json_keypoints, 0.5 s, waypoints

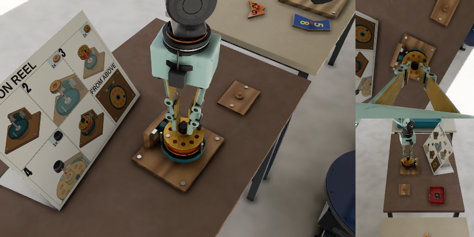R 624 -642 133, 0 0 -100, -27 96 0, 26. Camera 1066 -364 760, -54 -36 -76, -56 83 1
{"arm": {"points": [623.4, -642.5, 253.3, 629.8, -664.1, 133.3, 617.7, -620.1, 133.4]}}

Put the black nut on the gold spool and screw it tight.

{"arm": {"points": [622.7, -642.3, 253.3, 617.8, -650.1, 133.2, 628.3, -633.1, 133.3]}}
